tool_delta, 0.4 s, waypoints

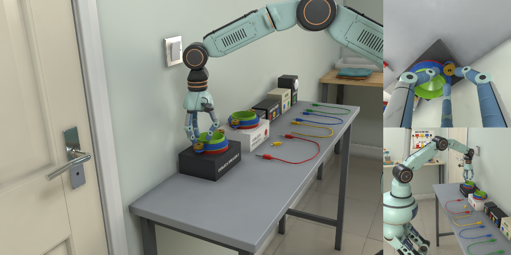R 2 433 1155, 0 100 -1, -98 0 22, 34, tips 0 -26 147, 21 13 147, -22 12 147. Base. Camera 566, -2 33 94, 100 5 0

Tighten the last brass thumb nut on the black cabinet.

R440479498500500418498t500501499i500500499m501500499 B500500500
